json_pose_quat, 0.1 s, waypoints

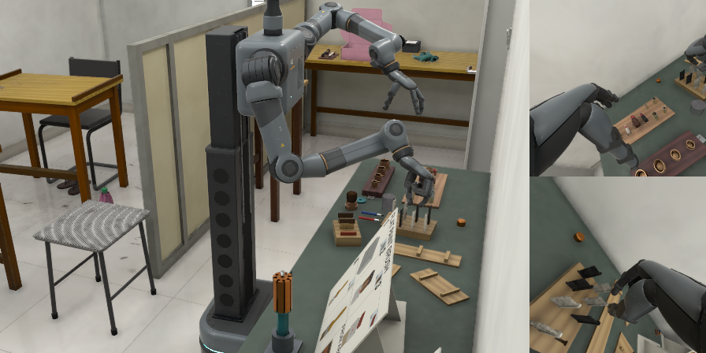R 558 -209 114, -7 -42 -91, 98 -18 0, 6, tips 17 30 124, 25 62 125, 6 44 75, -13 40 67. L 472 193 284, -3 -16 -99, -98 18 0, 96, tips 17 13 122, 29 -106 123, 6 -107 125, -18 -107 121. Base. Camera 583 -1856 885, -27 88 -39, 96 29 -1
{"right": {"position": [0.558, -0.209, 0.114], "rotation": [0.139, 0.751, 0.624, -0.165], "gripper": 0.006, "thumb": [0.017, 0.030, 0.124], "index": [0.025, 0.062, 0.125], "middle": [0.006, 0.044, 0.075], "ring": [-0.013, 0.040, 0.067]}, "left": {"position": [0.472, 0.193, 0.284], "rotation": [0.061, 0.640, -0.764, 0.053], "gripper": 0.096, "thumb": [0.017, 0.013, 0.122], "index": [0.029, -0.106, 0.123], "middle": [0.006, -0.107, 0.125], "ring": [-0.018, -0.107, 0.121]}, "base": [0.000, 0.000, 0.000]}

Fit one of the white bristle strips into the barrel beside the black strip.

{"right": {"position": [0.558, -0.209, 0.104], "rotation": [0.137, 0.755, 0.619, -0.167], "gripper": 0.007, "middle": [0.006, 0.044, 0.076], "ring": [-0.013, 0.040, 0.068]}, "left": {"position": [0.473, 0.192, 0.285]}}
